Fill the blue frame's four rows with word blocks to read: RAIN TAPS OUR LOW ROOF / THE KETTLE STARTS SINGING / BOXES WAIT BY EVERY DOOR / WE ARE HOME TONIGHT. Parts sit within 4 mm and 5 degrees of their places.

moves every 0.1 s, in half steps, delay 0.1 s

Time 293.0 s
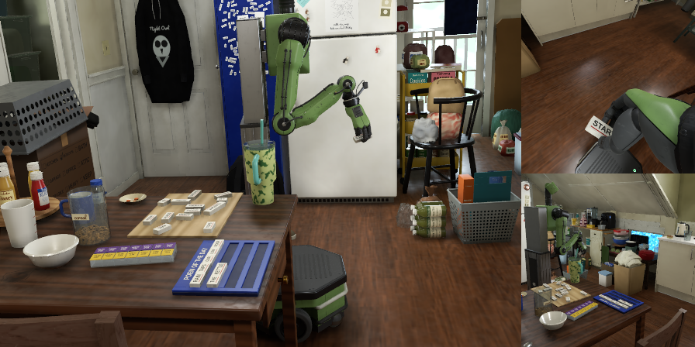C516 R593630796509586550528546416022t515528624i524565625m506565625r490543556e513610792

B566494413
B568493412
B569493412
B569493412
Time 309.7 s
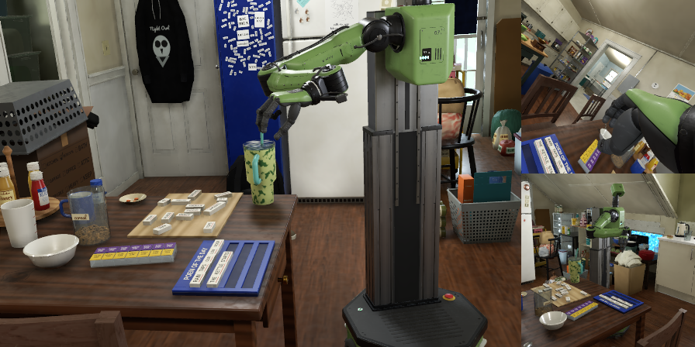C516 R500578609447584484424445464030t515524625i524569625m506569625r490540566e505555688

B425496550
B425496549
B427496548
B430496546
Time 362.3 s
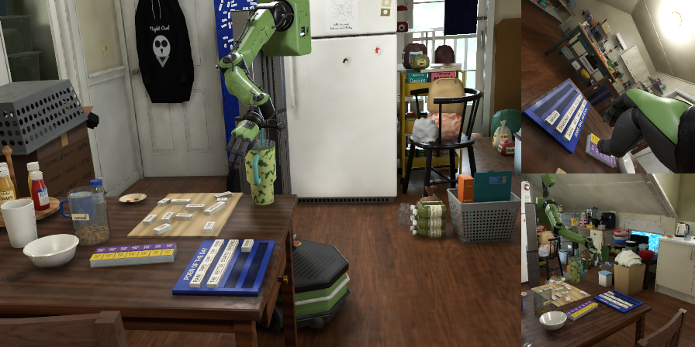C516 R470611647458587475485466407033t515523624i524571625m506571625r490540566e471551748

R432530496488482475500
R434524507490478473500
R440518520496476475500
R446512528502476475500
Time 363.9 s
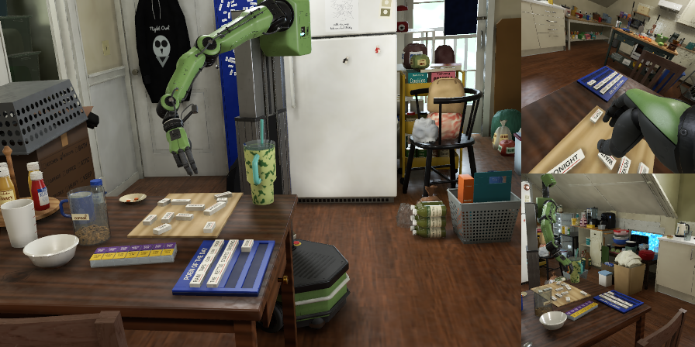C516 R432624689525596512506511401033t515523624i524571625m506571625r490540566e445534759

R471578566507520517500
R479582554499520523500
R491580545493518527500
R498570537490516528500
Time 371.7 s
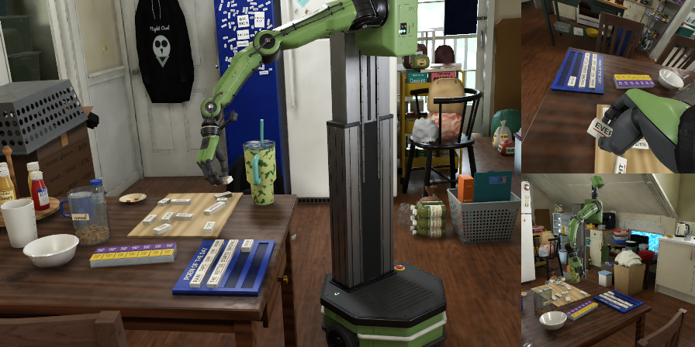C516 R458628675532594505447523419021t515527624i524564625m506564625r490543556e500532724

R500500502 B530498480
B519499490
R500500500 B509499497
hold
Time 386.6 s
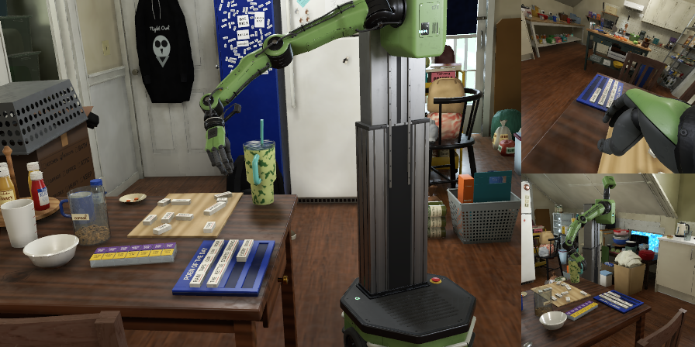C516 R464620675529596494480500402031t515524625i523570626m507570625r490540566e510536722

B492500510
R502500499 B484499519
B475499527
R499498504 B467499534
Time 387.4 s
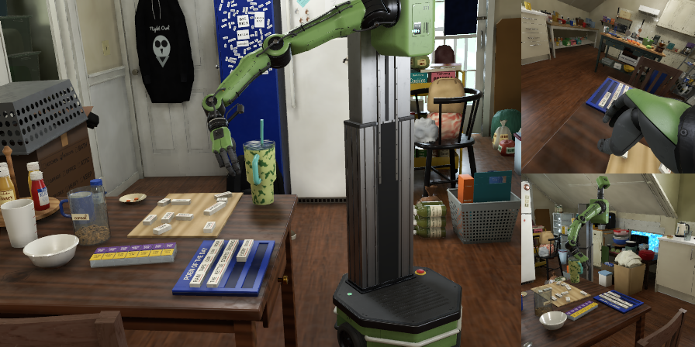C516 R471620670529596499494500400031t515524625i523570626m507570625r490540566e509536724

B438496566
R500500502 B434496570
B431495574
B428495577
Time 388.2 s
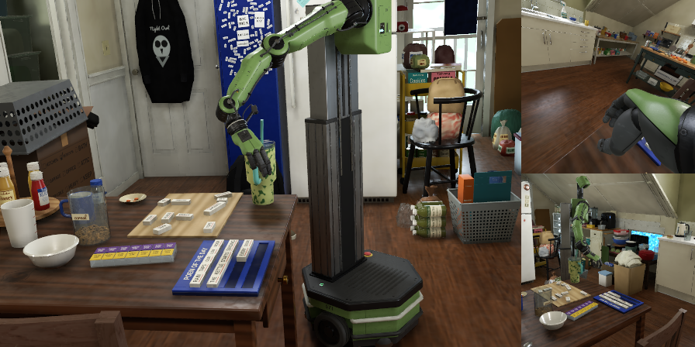C516 R493620663527596511535500406031t515524625i523570626m507570625r490540566e505536727

B425494581
B427494579
B429494576
B431494573
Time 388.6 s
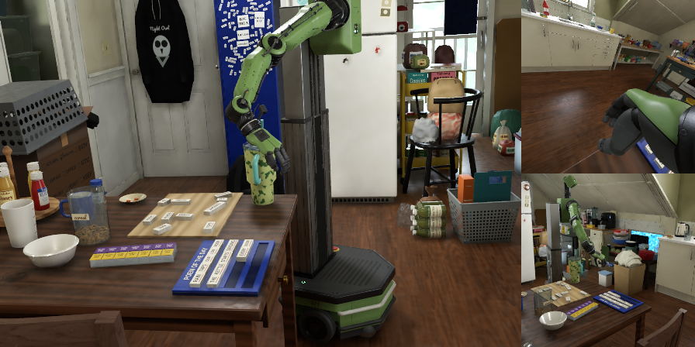C516 R506620664524596516556500417031t515524625i523570626m507570625r490540566e503536729

B435495567
B440496561
B446496556
R500500500 B452497551
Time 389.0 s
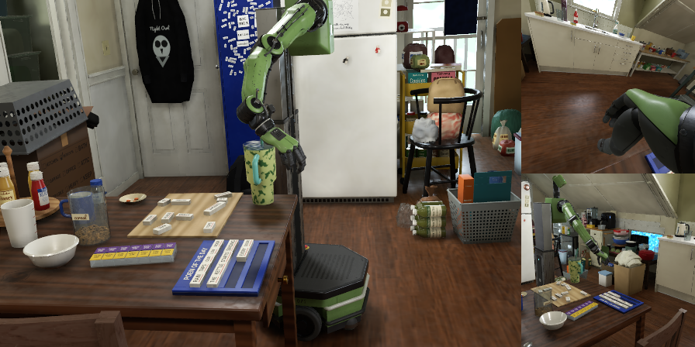C516 R516620666520596521571500430031t515524625i523570626m507570625r490540566e500536730

B458497543
R500500500 B464498535
B471498527
R500500500 B478499518
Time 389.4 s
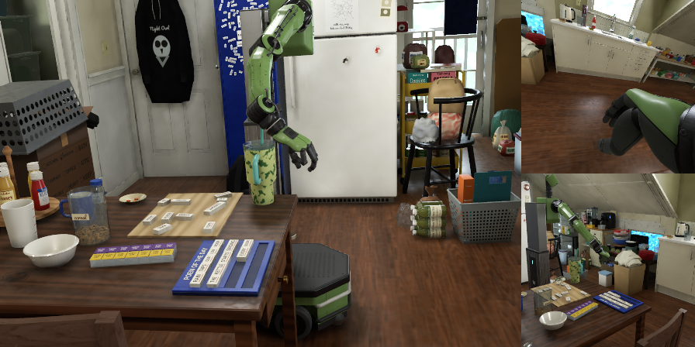C516 R524620669517596524581500441031t515524625i523570626m507570625r490540566e500536729

R500500500 B486499510
R500500500 B493499504
R500500500
hold
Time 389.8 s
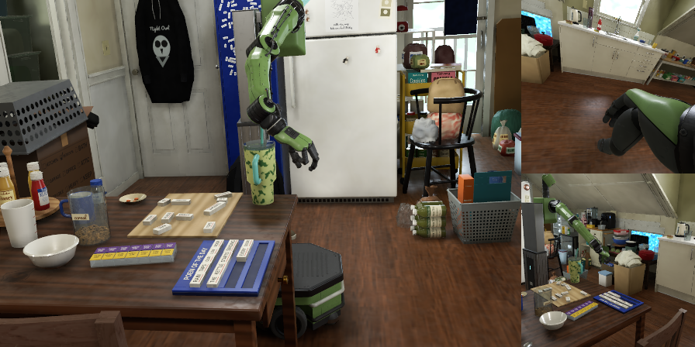C516 R524620670516596524583500444031t515524625i523570626m507570625r490540566e497536730

hold
hold
hold
hold
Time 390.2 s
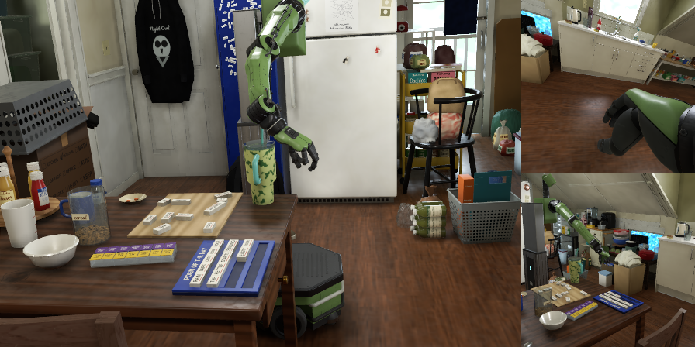C516 R524620670516596524583500444031t515524625i523570626m507570625r490540566e497536730

hold
hold
hold
hold
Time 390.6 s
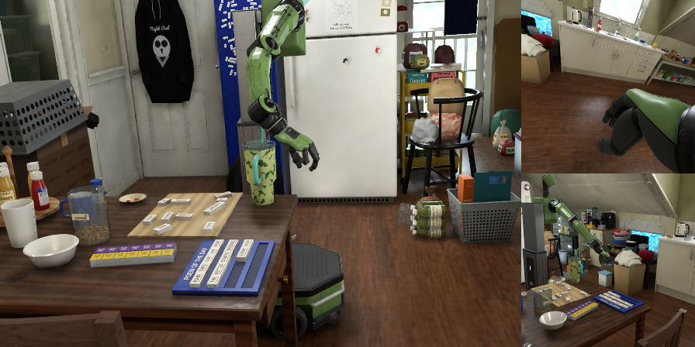C516 R525620670516596524583500444031t515524625i523570626m507570625r490540566e498536730

B498500500
B491500500
B479500499
B466500496
B455501490
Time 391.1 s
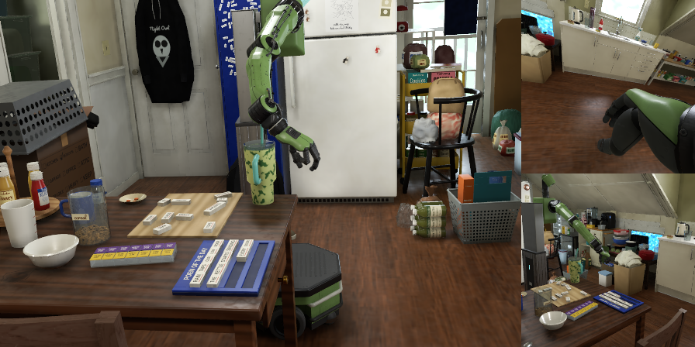C516 R523621671515596525584501446031t515524625i523570626m507570625r490540566e492536730

B445501489
B438502491
B433502493
B432502494
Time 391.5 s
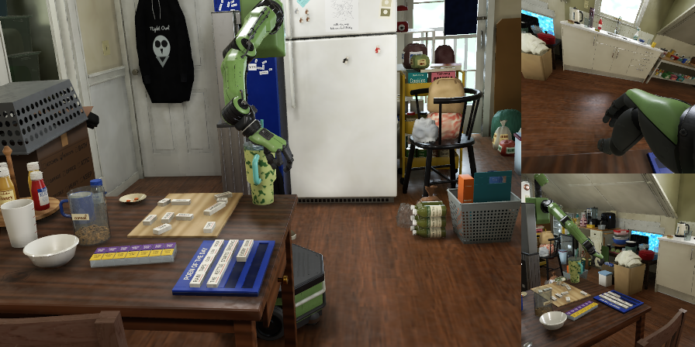C516 R501621672516596525583501445031t515524625i523570626m507570625r490540566e474536731

B432502496
B435502497
B440502498
B449502500
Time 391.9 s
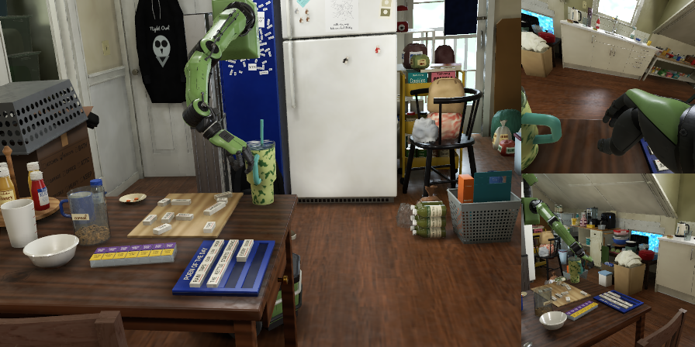C516 R471620674516596524583500444031t515524625i523570626m507570625r490540566e445536734

B459502501
B470501503
B483501504
hold
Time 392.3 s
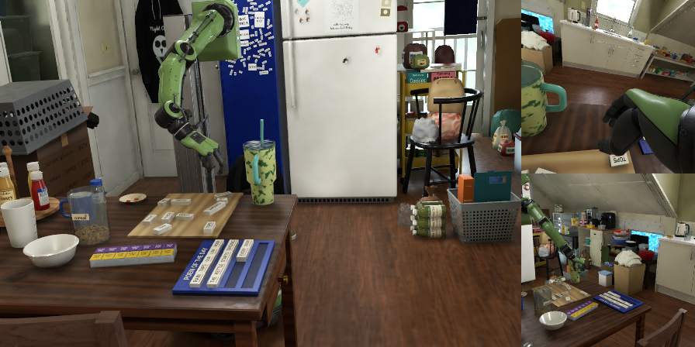C516 R452620676517596524582500443031t515524625i523570626m507570625r490540566e426536736

hold
hold
hold
hold
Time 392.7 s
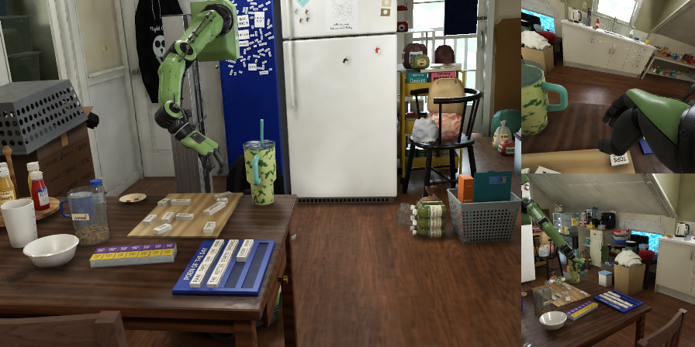C516 R453620676516596524583501444031t515524625i523570626m507570625r490540566e426536736

R497510517501494504500t500499500i500501500m500501500 B500500500
R498524532504488510500
R494540549502484514500
R487550559501484516500
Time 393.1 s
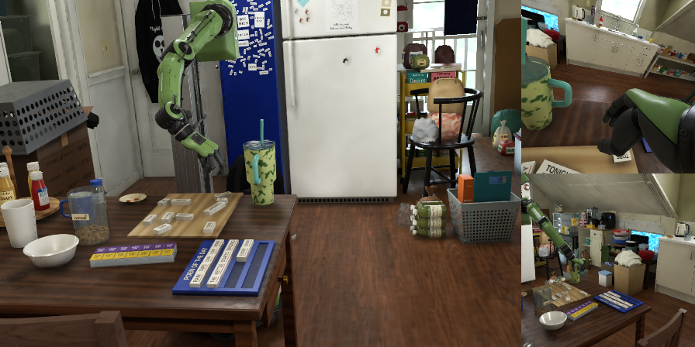C516 R452623679512596526585504447032t515524625i523570626m507570625r490540566e425535736

R480558563497486514500
R477562560493488513500
R480570552486494511500
R485574545481500509500
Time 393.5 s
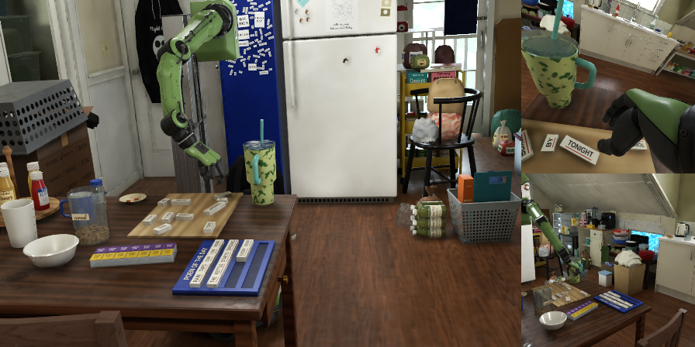C516 R448634691500597525589511456032t515523625i523570626m507571625r490540566e420534737

R492564532481504507500
R497548520484504504500
R501528507490504501500
R501510501
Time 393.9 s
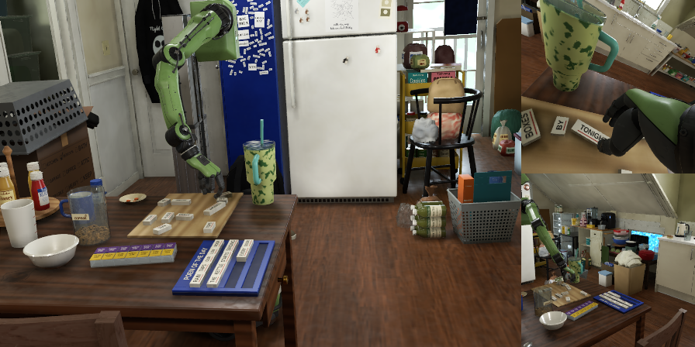C516 R446648698495599513588510453032t515523625i523570626m507571625r490540566e415539742

hold
hold
hold
R507518510494498497500
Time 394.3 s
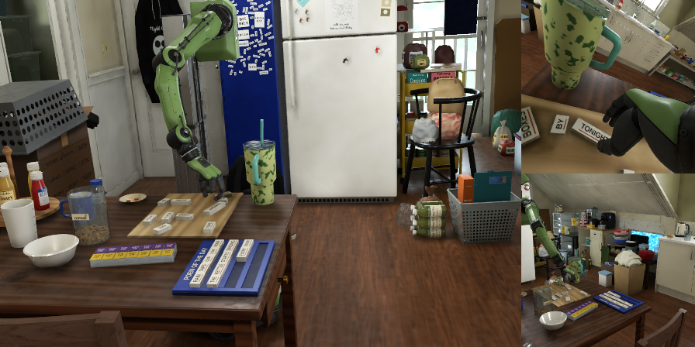C516 R446649698495599511587510452032t515523625i523570626m507571625r490540566e415541742

R511536517490498495500
R509540516489498494500
R503532506490500495500
R500526503492500497500
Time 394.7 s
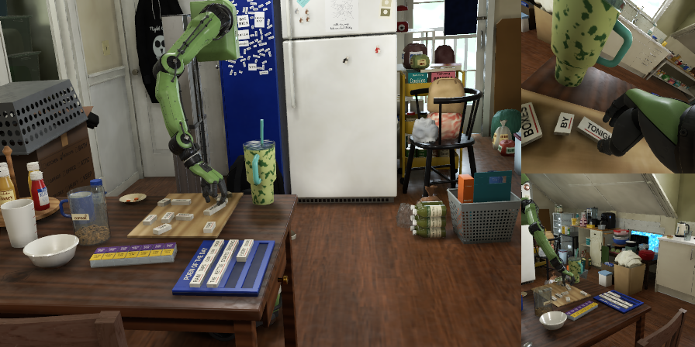C516 R447655700498600505588504453032t515523625i523570626m507571625r490540566e414546746

R499522501493500498500
R501516501496500498500
R501510501497500497500
hold
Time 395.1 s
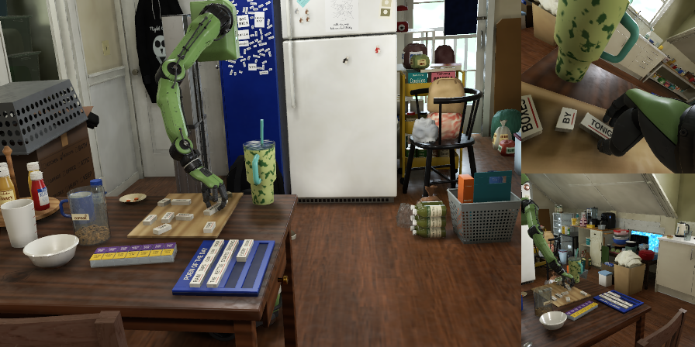C516 R448659700500600501588500453032t515523625i523570626m507571625r490540566e414552749

hold
hold
Rt500506500i500494500m500495500
hold
Rt500506500i500494500m500495500
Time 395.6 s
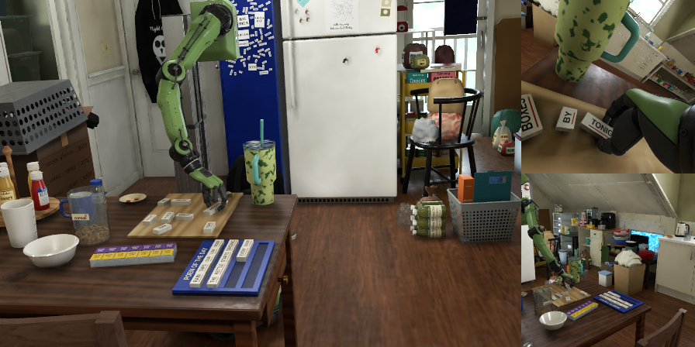C516 R447660700500600500588500453027t515526625i524567626m507568625r490540566e414553750

Rt500501500i500499500m500495500
Rt501503499i500497499m500499499
Rt501509498i500495499m500497499r500500499
Rt501514496i499493498m499496498r500500497
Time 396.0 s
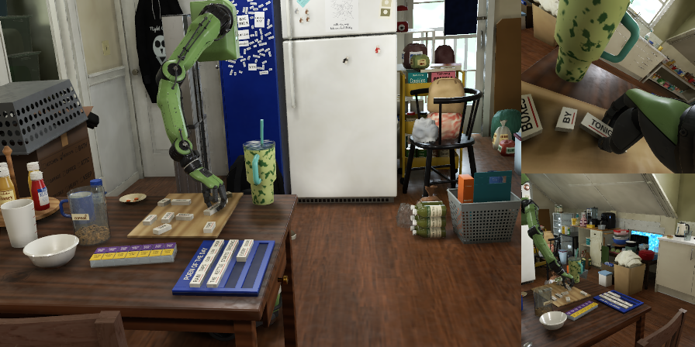C516 R448660700500600500588500453023t515527625i524565626m507566625r490540566e414553750

Rt501515496m499494498
R500496500i499492498r500500497
R500492500501500501500m500493498r500500497
R501484499504500504500
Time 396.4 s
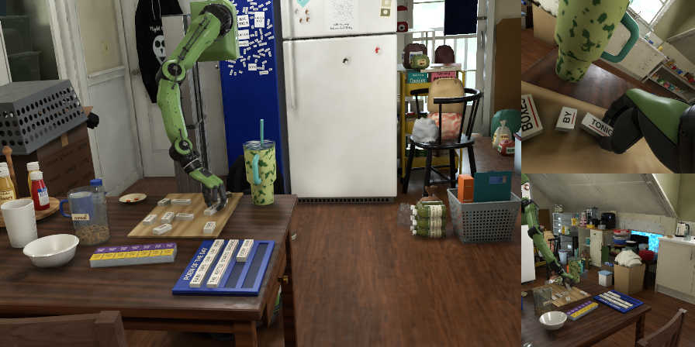C516 R447659700500600501588500453022t515529624i524565626m506565625r490540562e414553750

R501474499507500504500r500500497
R500462497511500506500
R500452497515500508500r500501497
R495442489520500509500
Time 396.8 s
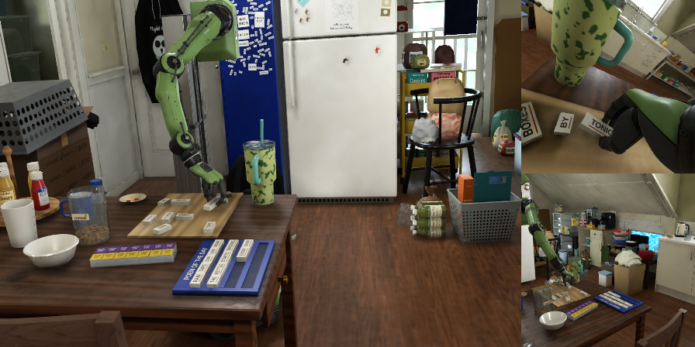C516 R447653700497600507588506453021t515529624i524565626m506565626r490541559e414547746

R485432473521500508500
R473434454517506509500r500501499
R464444438507512510500
R457456431498518510500
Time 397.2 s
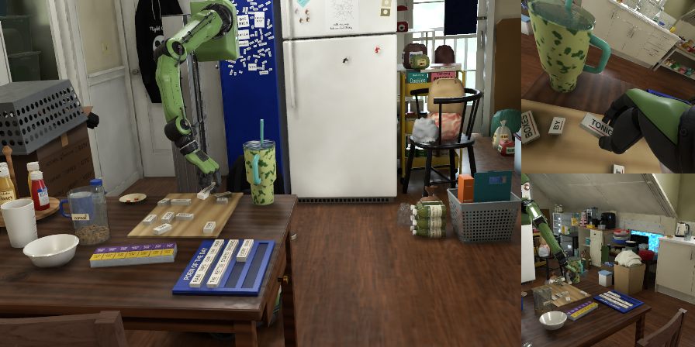C516 R444640693491598519586517452021t515529624i524565626m506565626r490542557e418534738

R454462428491522508500
R450466429487524510500
R448468431484524509500
R451472436483522508500
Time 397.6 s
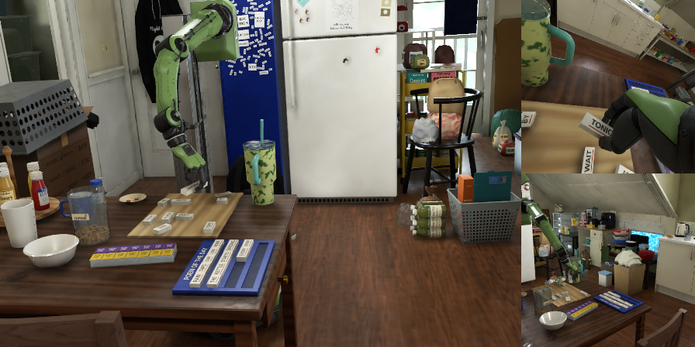C516 R434633678487598515576519438021t515529624i524565626m506565626r490542557e420531736

R459478451486518505500
R473486468490512504500
R486492485
R497498497
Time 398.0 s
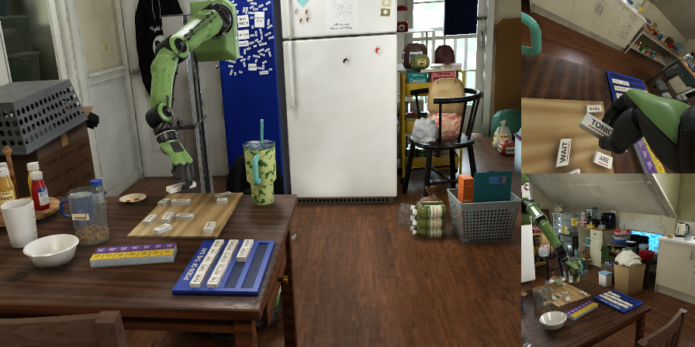C516 R426629669485599508568516429021t515529624i524565626m506565626r490542556e420531736

hold
hold
B504500500
B515500502
B530500504
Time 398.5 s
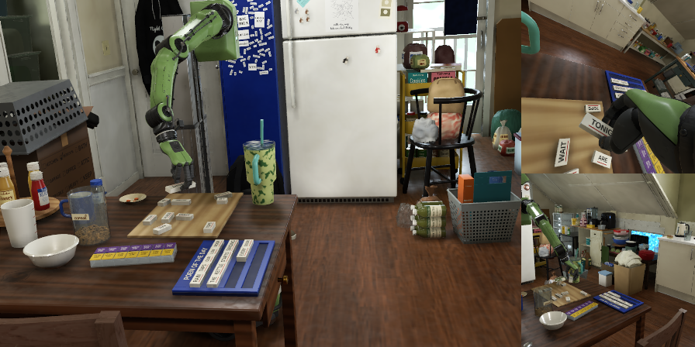C516 R426629669485599507568516429021t515529624i524565626m506565626r490542556e420531736

B545500505
B555500506
Rt503514496m500493497r500501499 B560500507
B559500507
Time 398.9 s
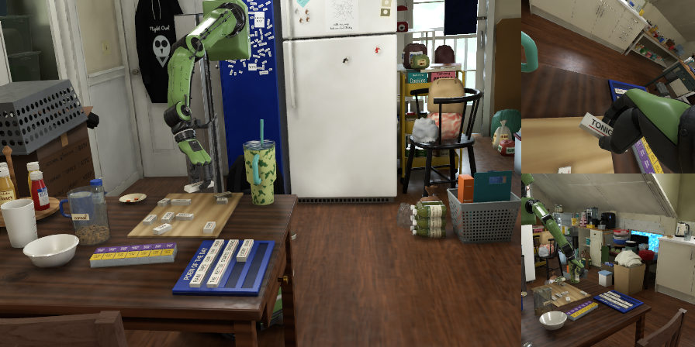C516 R445629668485599507569516430021t515529624i524565626m506565626r490542556e438531735

B554500506
B542500505
B528500504
hold
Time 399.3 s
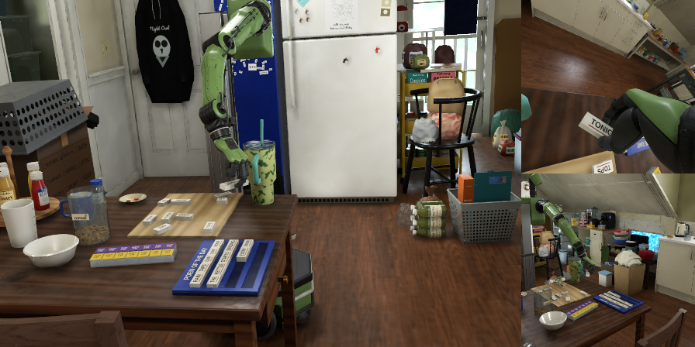C516 R471629666484598507570516431021t516528624i524565626m507565625r490543556e462531733

B506500497
B509500490
B519500482
B528499476
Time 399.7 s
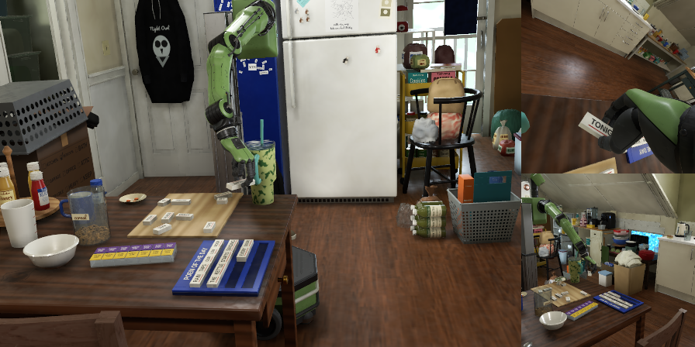C516 R473629666485599507570516430021t516528624i524565626m507565625r490543556e466531733

R507500499t501514497m499494498 B536499470
B543499464
B549498459
R497500500 B555498453
